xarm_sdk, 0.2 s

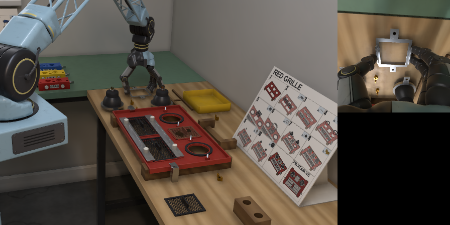R 777 395 -6, 0 -1 -100, 95 -30 0, 86, tips 0 -56 176, 30 53 178, 0 53 178, -30 96 176. Camera -332 -1118 728, 59 70 -41, 78 -62 6
arm.set_servo_cartesian([777.3, 395.4, -6.0, 179.9, 0.3, 72.6])
arm.set_gripper_position(480)
arm.move_thumb(0.0, -56.4, 175.6)
arm.move_index(30.3, 52.7, 178.1)
arm.move_middle(0.0, 52.9, 178.0)
arm.move_ring(-30.3, 95.7, 175.7)

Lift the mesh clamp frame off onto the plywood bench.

arm.set_servo_cartesian([777.2, 395.7, -9.2, 179.7, 0.0, 72.5])
arm.set_gripper_position(398)
arm.move_thumb(0.0, -34.6, 173.7)
arm.move_index(30.3, 36.2, 176.9)
arm.move_middle(0.0, 35.3, 176.8)
arm.move_ring(-30.3, 95.3, 175.8)
